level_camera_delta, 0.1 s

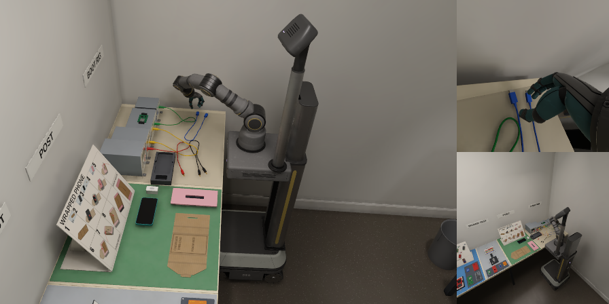R -92 1240 1854, -2 100 3, 84 0 54, 33, tips 13 17 104, 20 62 105, 6 62 105. Base. Camera 1314, 5 65 76, 100 -8 0

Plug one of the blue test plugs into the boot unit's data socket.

R507511500498534499500t500500500i500500499m500500500
